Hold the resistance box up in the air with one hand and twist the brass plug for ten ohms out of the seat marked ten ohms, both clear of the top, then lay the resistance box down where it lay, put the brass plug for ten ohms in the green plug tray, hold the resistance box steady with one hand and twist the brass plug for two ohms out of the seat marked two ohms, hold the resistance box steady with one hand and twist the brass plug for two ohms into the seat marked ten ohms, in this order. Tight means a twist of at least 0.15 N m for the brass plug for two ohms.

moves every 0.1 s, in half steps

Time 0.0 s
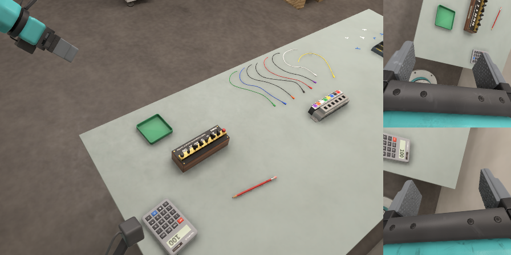C552 R491625274563571531575453454094 L422615405562576520564467430094

hold
R501504510504502500500 L514506499505504499500
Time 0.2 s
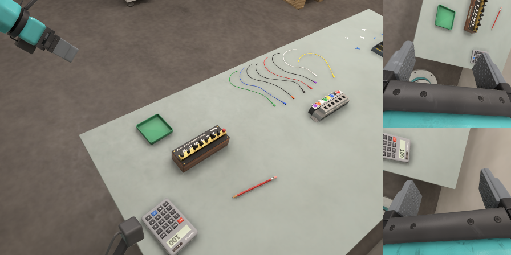C552 R491625274564571531575453454094 L423615405562576520563467430094

R501510526513504498500 L536514498514512499500
R504518544517506498500 L561526491519520499500
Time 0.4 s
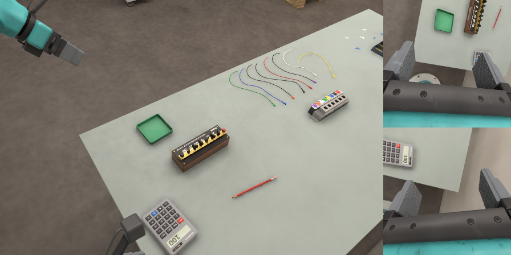C552 R491626278565568534574455450094 L428617404563575522559472424094

R504522556517508498500 L582536486518526497500
R504528565517508498500 L594542485516526496500
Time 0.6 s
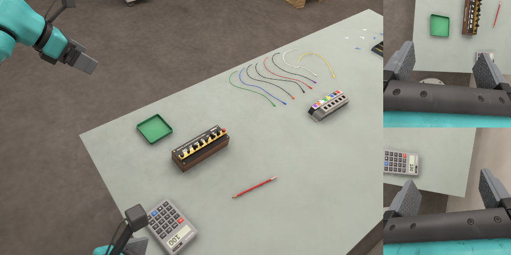C552 R492629285566566536572458445094 L438622402566573520550477417094

R504528569518506497500 L597542485512526495500
R504528572517506498500 L596540482509526496500
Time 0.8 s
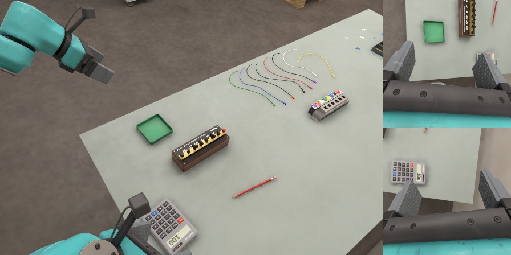C552 R492632292567563539571461441094 L448627401568571516542480411094

R505532575517508498500 L595538484509526496500
R506534582518508497500 L594540485507526495500
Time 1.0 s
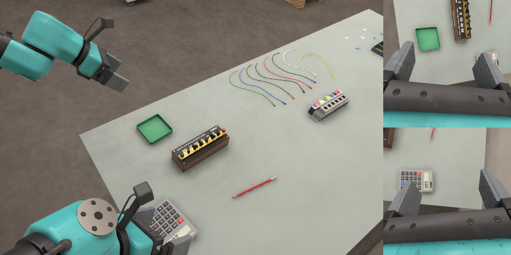C552 R492636301569560541569465436094 L459631399570570512533483407094

R506538594521508496500 L600542484507526492500
R505542603523508497500 L605542483507528492500
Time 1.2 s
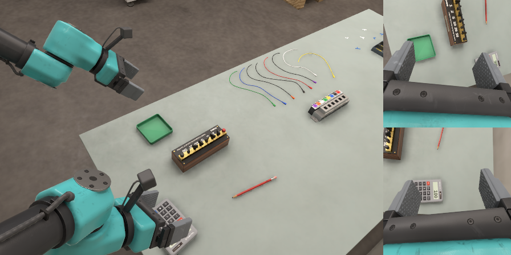C552 R493640311571556544566469432094 L470636397573568507523485404094

R507546608523508497500 L607544484507528492500
R507546608523510497500 L609544485506528494500
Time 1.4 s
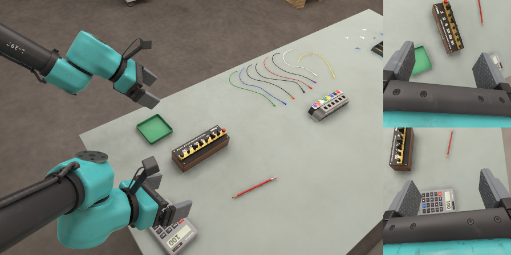C552 R494646324572551546564475427094 L482641394575566501512487402094

R506546605523510497500 L607544484507528495500
R506546605523508497500 L604546484509530496500
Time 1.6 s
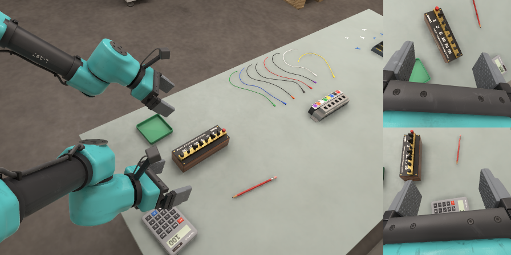C552 R494651335575546548561481423094 L493647392576565495501491400094

R505548607523508497500 L607548484510530494500
R504548604523508497500 L603548486512528495500
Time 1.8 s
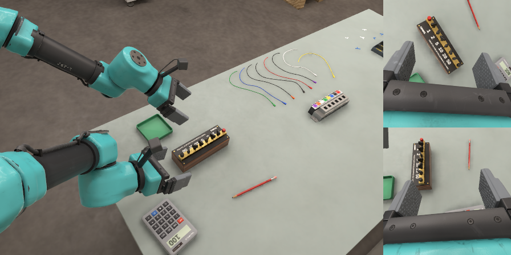C552 R495656347576542549559487420094 L504652390576565489490495401094

R507550604523510497500 L583540488511524497500
R506552601523510497500 L556532496508516498500
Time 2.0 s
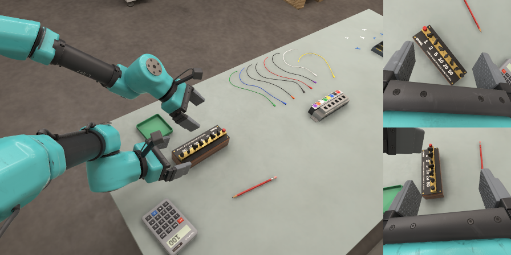C552 R495661359579537550556493417094 L512657389575565486482499402094

R504544576520508498500 L528514500504508498500
R504534553515506497500 L512506500
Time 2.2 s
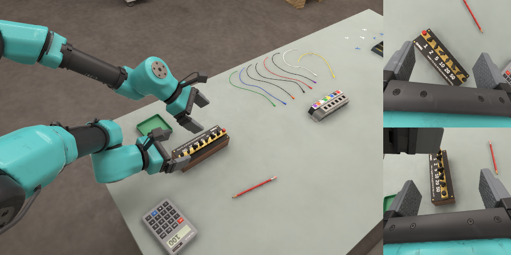C552 R496666366580532550554498416094 L514658389575565485480500402094

R502518524
hold
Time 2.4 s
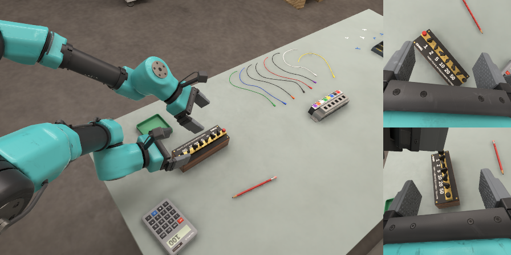C552 R496667368581531550553500415094 L514658389575564485480500402094

R501500498
hold
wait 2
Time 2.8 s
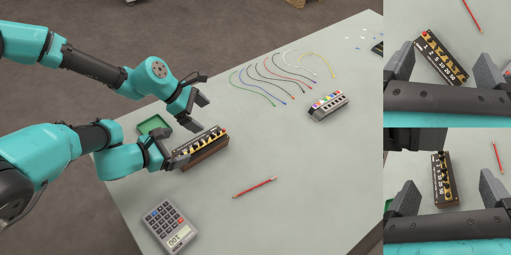C552 R496667368581531550553500415094 L514658389575564485480500402094

R499526506498496503500 L503504495500516500460
R496556514495492509500 L504510489500534500460
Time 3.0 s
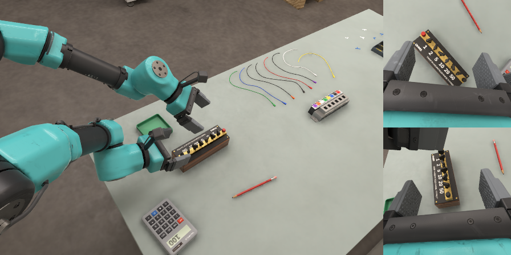C552 R496669369580532551554500416094 L515658388574564481475500403093

R501586526494490510500 L510524483500550500460
R507596532494490510500 L511532477498560499460
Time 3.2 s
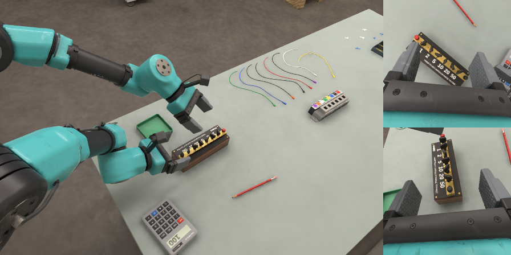C552 R496678372577536553557500418094 L515660386570564468458501409075

R515582530496494507500 L509546480498560499461
R518550524498496503500 L507544481500554500500
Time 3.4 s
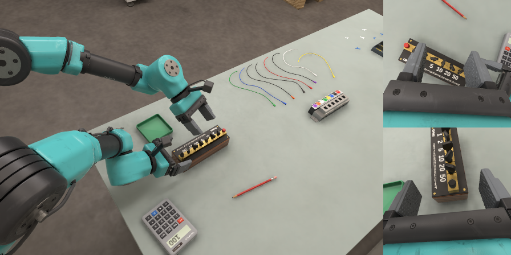C552 R497688375574540554559500419094 L517665384560564453438500421057

R514524513 L504540486500538500500
L502534492500522500500
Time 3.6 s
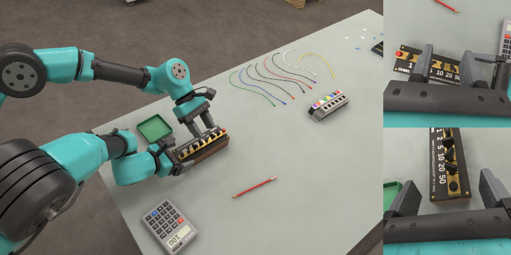C552 R499691377573541555560500420094 L517670382552564444427500432039

L501518498498510499500
hold
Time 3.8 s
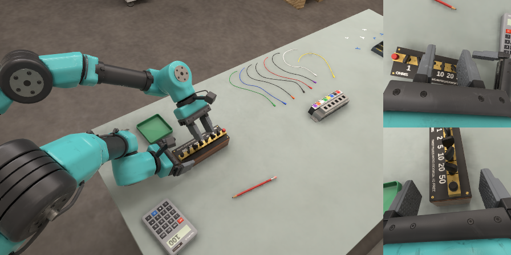C552 R499691377573541555560500420094 L517672382550564442424500435036

L500500500
hold
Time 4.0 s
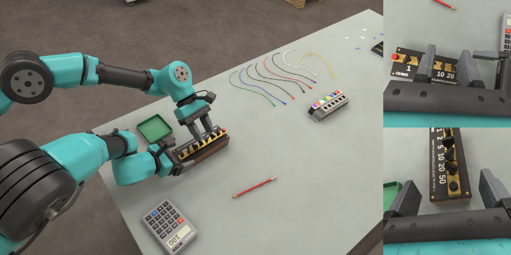C552 R499691377573541555560500420094 L517672382550564442424500435036

R502502501 L500502500500500500475
R507510504 L498512503
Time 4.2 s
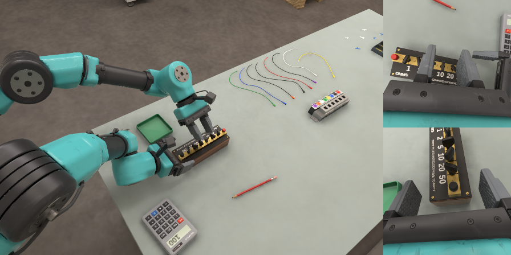C552 R499691377573540555560500420094 L517672382550564442424500435031

R511520509 L493522508
R516528512 L493530508
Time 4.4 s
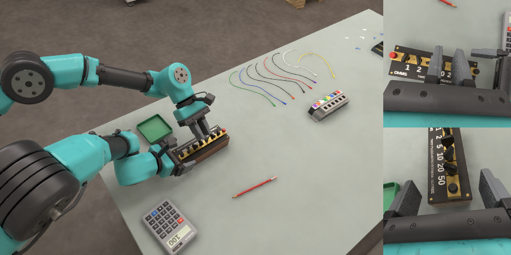C552 R500693378573540555560500420094 L516675383550564441424500435013

R520532514 L497532505
R520532514 L499530502
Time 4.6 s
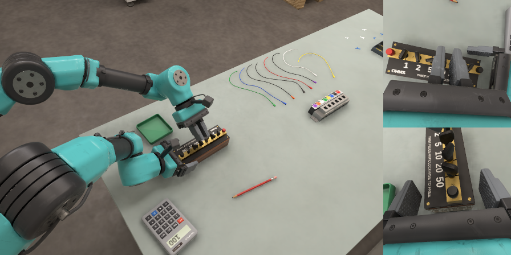C552 R503697379573540555560500420094 L516678384550564442424500435011

R515526511 L497522501
R510516506 L497516501
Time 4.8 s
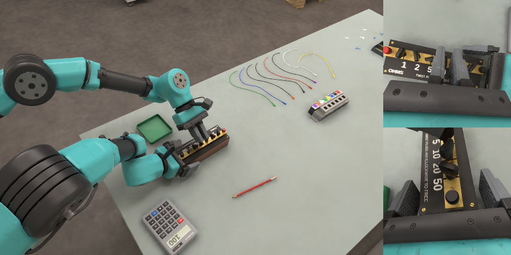C552 R504700380573540555560500420094 L516681384550564441424500435011

R507510504500500500460 L500510500502500501497
R502506501500500500460
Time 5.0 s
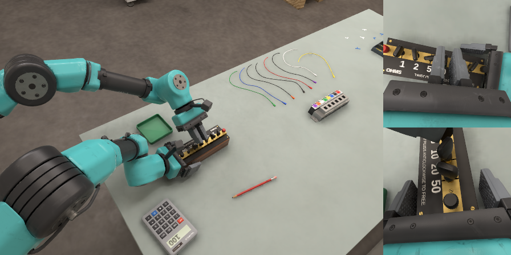C552 R505701381573541555560500420091 L516682384550564442424500435008

R500500500500500500460 L500500500500500500500
R500498500500500500460
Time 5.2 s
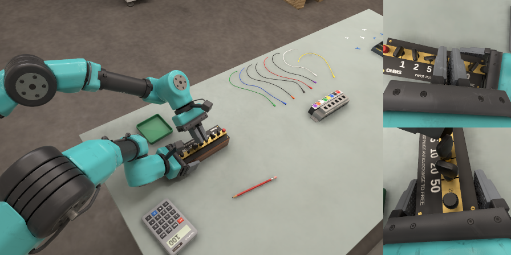C552 R505701381573541555560500420073 L516682384550564442424500435006

R499500502500500500460
R500500500500500500490
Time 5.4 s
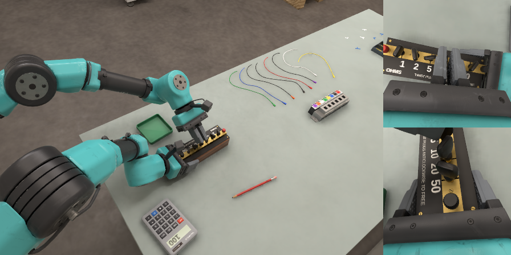C552 R505701381573541555560500420070 L516682384550564442424500435006

R500500500500500500490 L501500498
R500500500500500500490 L505502496
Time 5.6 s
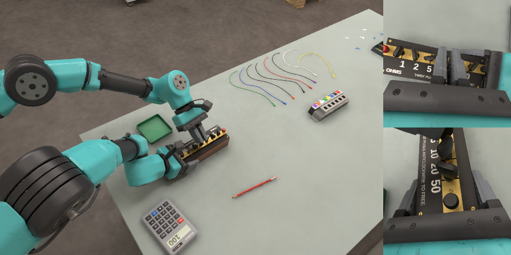C552 R505701381573541555560500420070 L516682384550564442424500435007

L508504491
hold
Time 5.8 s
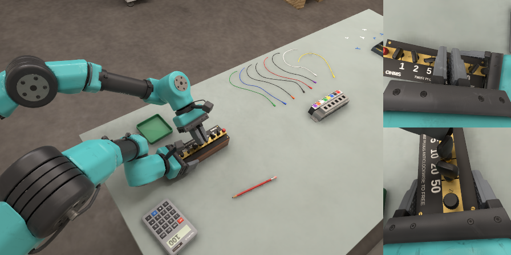C552 R505701381573541555560500420070 L517682383550564442424500435007

L502500497500500500493
hold
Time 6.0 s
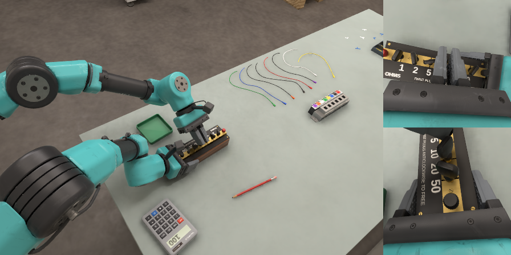C552 R505701381573541555560500420070 L517682382550564442424500435006

L500500500
hold
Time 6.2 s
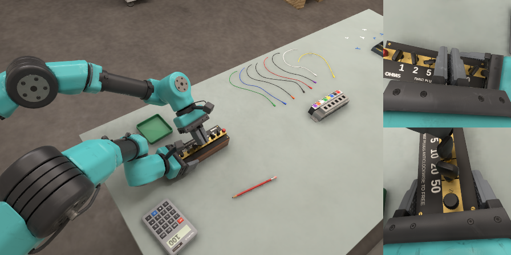C552 R505701381573541554560500420070 L517682382550564442424500435005

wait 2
R500492500 L500492500
R500482500 L500482500
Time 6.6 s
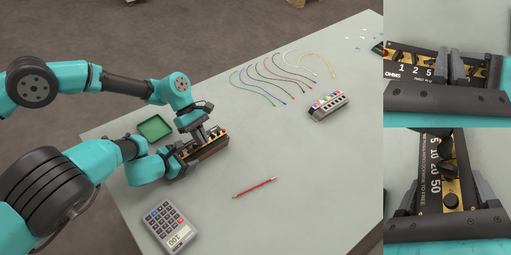C552 R505701381573541554560500420070 L517682382550564442424500435005

R500464500 L500466500
R501454503 L500454500
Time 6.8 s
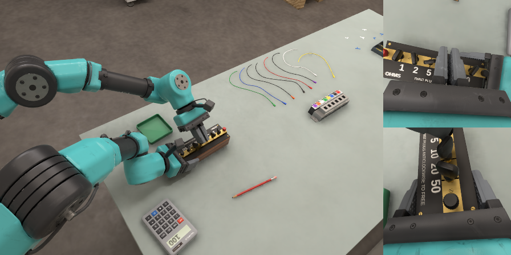C552 R505698381573541554559500420070 L517679382550564442424500435005

R500442500 L500442500
R500440500 L500440500
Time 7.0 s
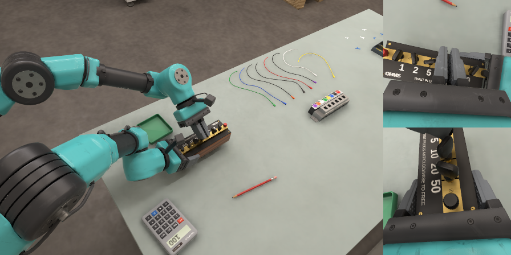C552 R505692381573541554559500420070 L517673382550564442424500435005

R500444500 L500444500
R500454500 L500456500
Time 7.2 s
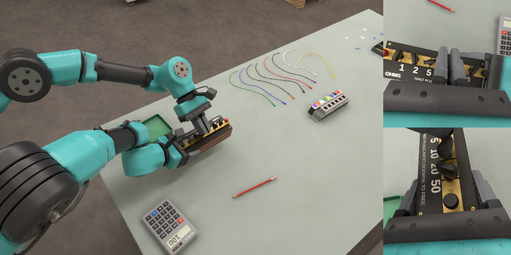C552 R505686381573541554559500420070 L517667382550564442424500435005

R500470500 L500470500
R499480502 L499482502
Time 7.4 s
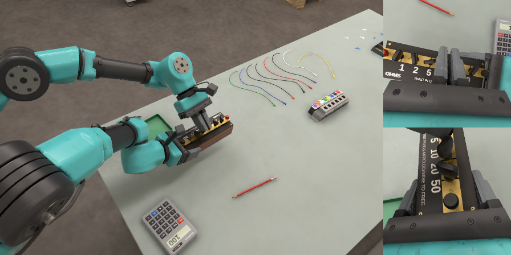C552 R505682381573541554559500420070 L517664382550564442424500435005

L499490502
hold
